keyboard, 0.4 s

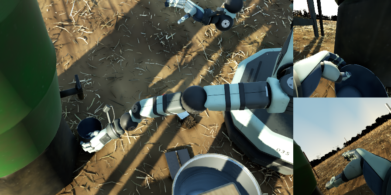R 114 733 938, -90 -4 -44, -42 -25 87, 81, tips 13 -10 103, 18 89 104, 3 90 105, -11 90 102. L -225 1085 584, -72 61 33, 42 1 91, 22, tips 13 -22 104, 17 -57 105, 5 -55 105, -11 -53 102. Camera 1194, 1 81 59, 100 -2 0

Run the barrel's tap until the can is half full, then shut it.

L> d7 r36 s3 z12 thumb 0 6 0 index 0 -5 1 middle 0 -7 0 ring 0 -6 0
